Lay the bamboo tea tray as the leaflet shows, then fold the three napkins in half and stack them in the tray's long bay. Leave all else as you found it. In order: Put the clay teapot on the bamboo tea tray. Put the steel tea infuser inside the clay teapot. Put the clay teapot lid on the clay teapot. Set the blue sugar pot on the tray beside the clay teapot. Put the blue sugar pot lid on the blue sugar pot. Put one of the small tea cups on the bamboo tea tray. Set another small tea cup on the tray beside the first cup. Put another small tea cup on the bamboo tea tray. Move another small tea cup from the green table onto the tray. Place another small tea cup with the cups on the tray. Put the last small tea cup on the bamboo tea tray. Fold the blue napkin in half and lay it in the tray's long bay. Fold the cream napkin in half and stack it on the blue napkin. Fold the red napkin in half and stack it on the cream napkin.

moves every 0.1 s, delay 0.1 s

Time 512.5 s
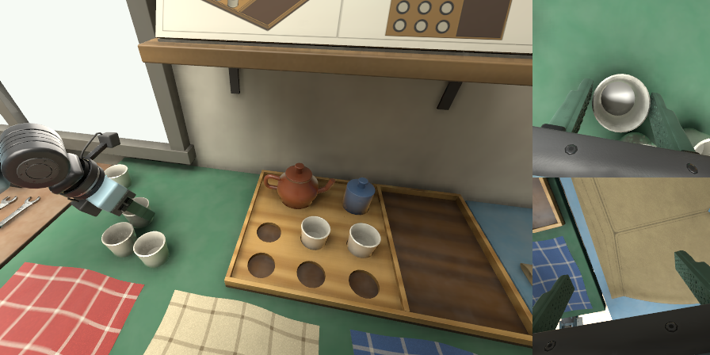C540 R631549262500600500598500481110e632507186 L431601340522591536585500447057e364550267 E512540

L500500500500500500497
hold
L500500500500500500497
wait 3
L501497500
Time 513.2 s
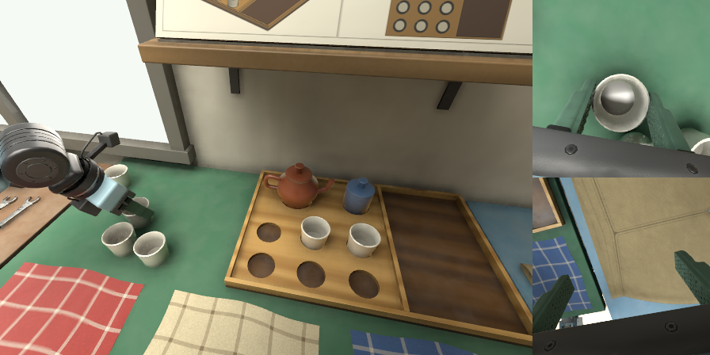C540 R631549262500600500598500481110e632507186 L431600340522591536585500447054e364550267 E512540

L501492500
L504485500
L507482500
L517484500
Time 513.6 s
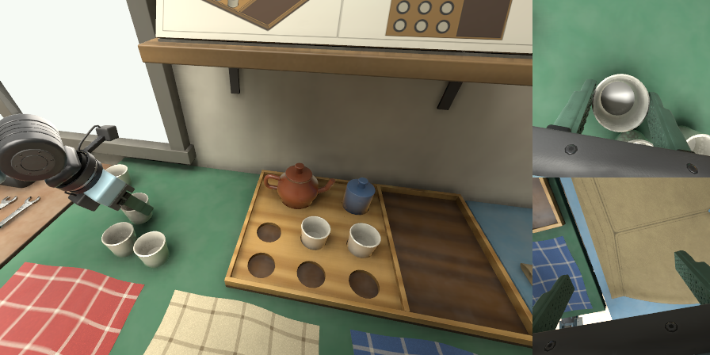C540 R631549262500600500598500481110e632507186 L432596340522591536585500447054e364550267 E512540

L527488501e511497518
L535492501500501500500
L540496500500502500500
L544499496500504500500
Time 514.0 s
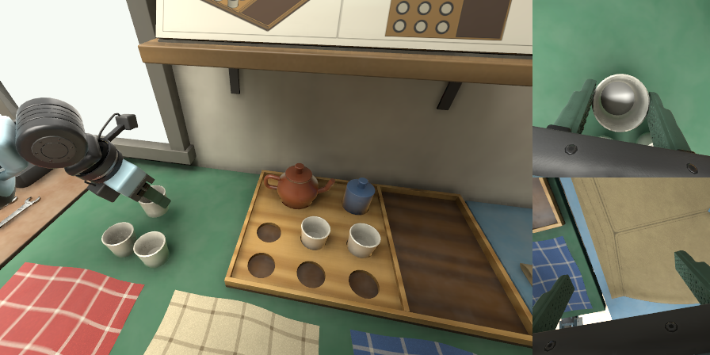C540 R631549262500600500598500481110e632507186 L444592340523591536585500447054e369549274 E512540

L546500492500507500500
L547500490500508500500e525501525
L546500489500508500500e526499524
L547499489500509500500
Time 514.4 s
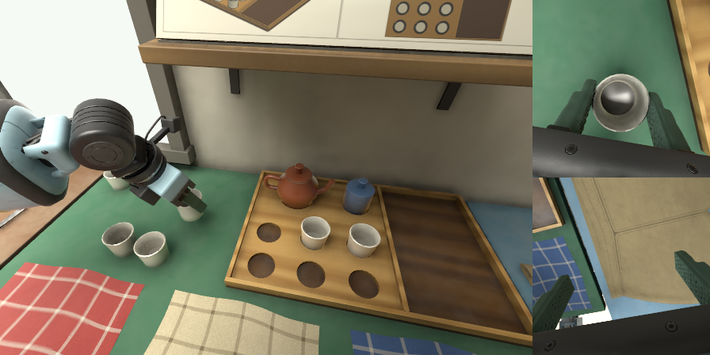C540 R631549262500600500598499481110e632507186 L467592337526591533578500438054e382550289 E512540

L546500489500509500500
L547499490500509500500
L546500489500509500500
L543502490500507500500e534500518
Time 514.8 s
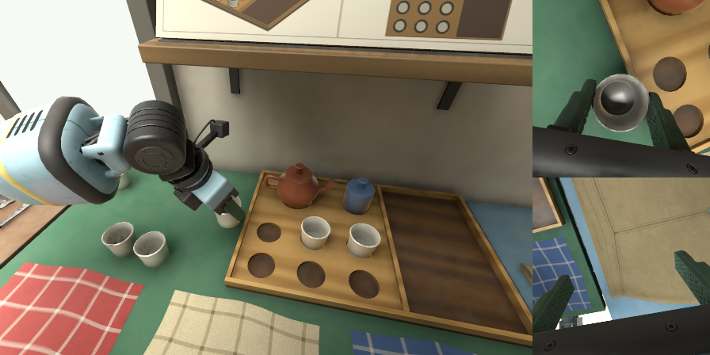C540 R631549262500600500598499481110e632507186 L485591333530591530570500429054e393551296 E512540

L538503491500505499500e530499514
L530505493500504499500
L522507495
L513507497
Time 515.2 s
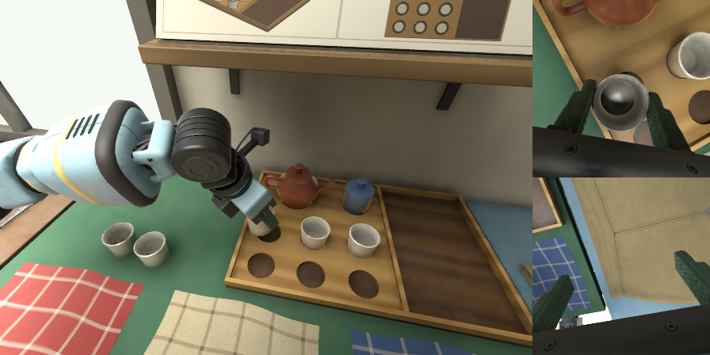C540 R631549262500600500598500481110e632507186 L500594329532591527565500424054e407552303 E512540

L506505498
L502502499
hold
hold
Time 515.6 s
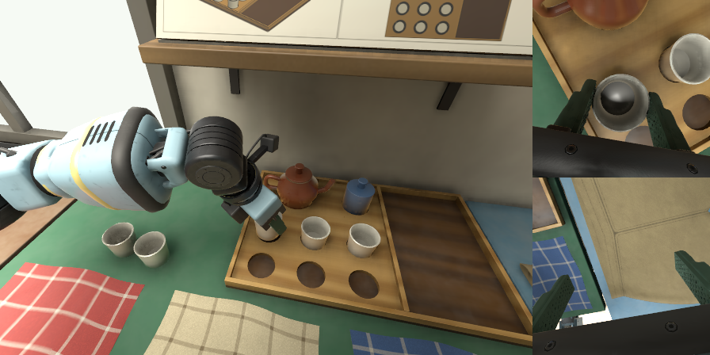C540 R631549262500600500598500481110e632507186 L502595329532591527565500424054e409553303 E512540

L500500501
hold
L500501501
L501502501
L501503501
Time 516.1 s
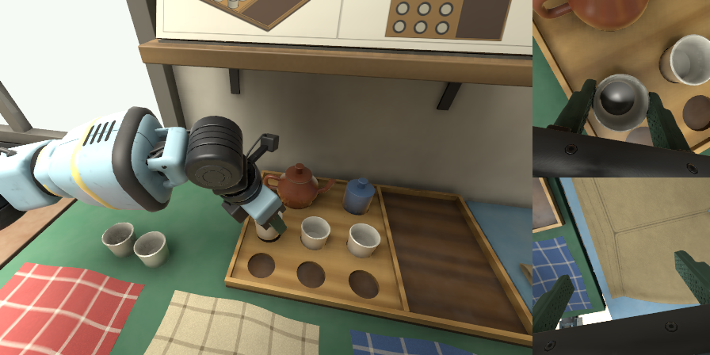C540 R631549262500600500598500481110e632507186 L502595329532591527565500424054e409553304 E512540

L501504501
L501506501
L500506500
L500505500
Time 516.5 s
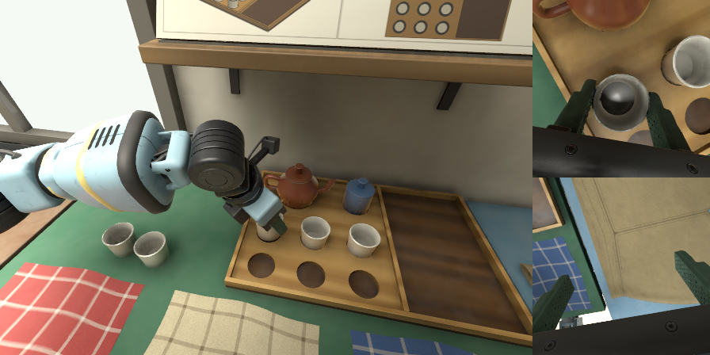C540 R631549262500600500598500481110e632507186 L503598330532591527565500424054e409554304 E512540

L500503500
hold
hold
hold
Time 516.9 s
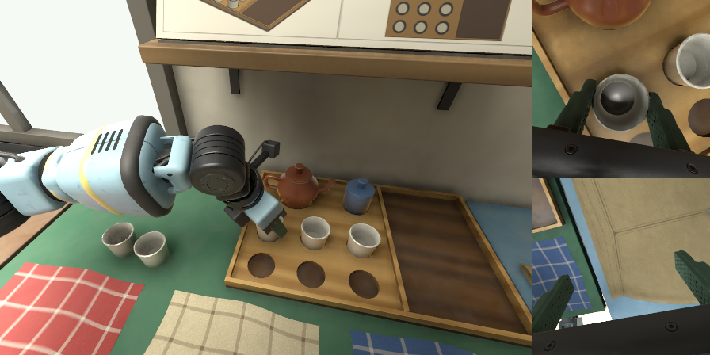C540 R631549262500600500598500481110e632507186 L503599330533591527565500424054e409555303 E512540

L500500500500500500518
hold
hold
hold
hold
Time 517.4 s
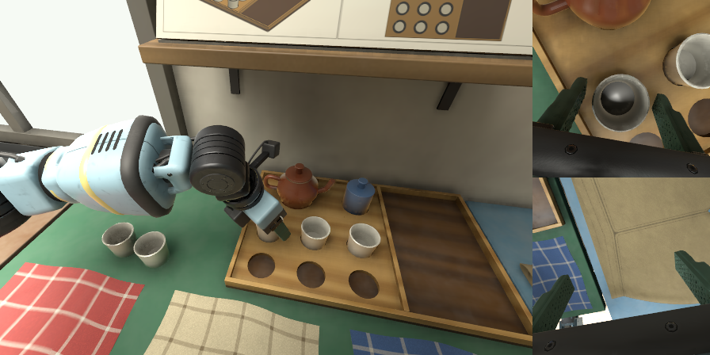C540 R631549262500600500598500481110e632507186 L503599330533591527565500424072e409555303 E512540

hold
L499496500
L499491500
L497484500
L493481499
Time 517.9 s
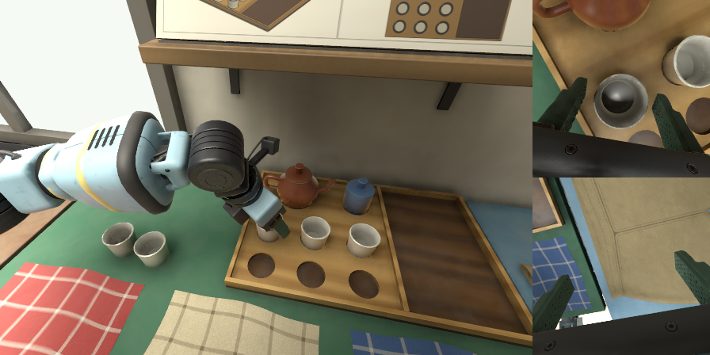C540 R631549262500600500598500481110e632507186 L502595330533591527565500424072e409553303 E512540

L482483496500501501500
L471489493500503501500
L460495490500506500500e458495481
L454499488500511500500
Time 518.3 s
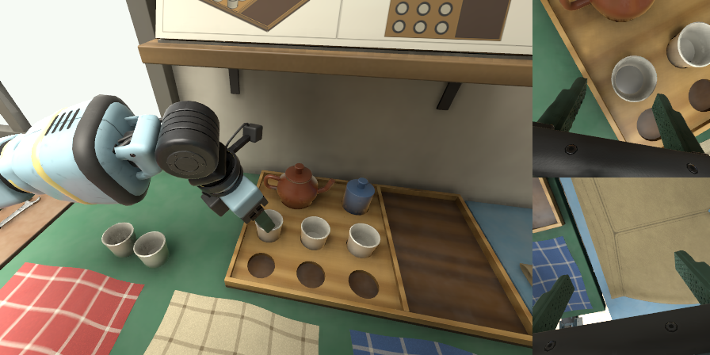C540 R631549262500600500598500481110e632507186 L493590327533591527562500422072e402551301 E512540

L452500487500514500500
L451501486500516500500
L451501486500516500500
L451502487500515500500
